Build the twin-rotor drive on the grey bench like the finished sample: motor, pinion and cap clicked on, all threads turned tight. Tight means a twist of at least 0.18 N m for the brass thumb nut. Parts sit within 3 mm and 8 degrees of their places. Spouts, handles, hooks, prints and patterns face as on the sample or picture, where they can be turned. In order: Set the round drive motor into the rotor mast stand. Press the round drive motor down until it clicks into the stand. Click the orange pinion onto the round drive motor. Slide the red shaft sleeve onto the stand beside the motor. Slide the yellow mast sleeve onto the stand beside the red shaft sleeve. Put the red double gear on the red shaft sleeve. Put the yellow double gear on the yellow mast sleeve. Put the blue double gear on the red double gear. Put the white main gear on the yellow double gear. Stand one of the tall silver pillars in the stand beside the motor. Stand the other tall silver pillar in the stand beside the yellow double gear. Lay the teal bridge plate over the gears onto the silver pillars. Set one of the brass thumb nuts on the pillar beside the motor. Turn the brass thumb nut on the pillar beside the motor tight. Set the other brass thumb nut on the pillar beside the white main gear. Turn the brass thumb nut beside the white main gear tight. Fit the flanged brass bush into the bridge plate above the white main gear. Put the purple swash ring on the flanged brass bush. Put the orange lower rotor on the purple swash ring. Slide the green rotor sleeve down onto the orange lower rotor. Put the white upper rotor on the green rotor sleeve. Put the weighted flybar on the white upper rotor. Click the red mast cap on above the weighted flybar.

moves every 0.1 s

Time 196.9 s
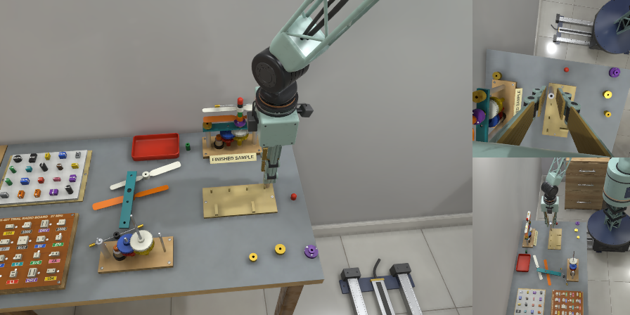C551 R518697401500600500511500401029e568516354

hold
R500500500
R500500500500500500471
hold
hold
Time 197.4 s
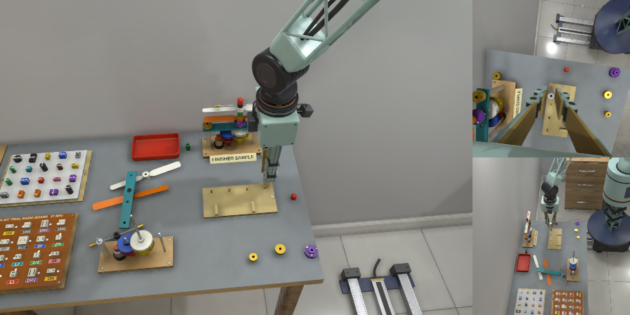C551 R518697400500600500511500401015e568516354

hold
hold
hold
hold
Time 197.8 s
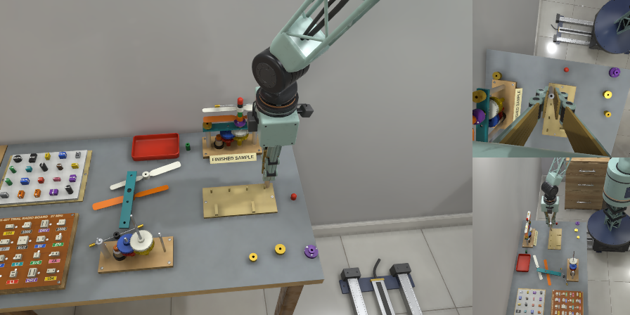C551 R518697400500600500511500401013e568516354

hold
R500494500
R500487500
R499476499
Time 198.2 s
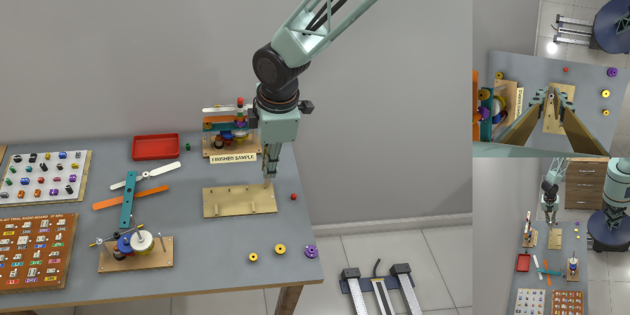C551 R518693400500600500511500401013e569514353

R497470497
R489469491
R479474484
R468479477
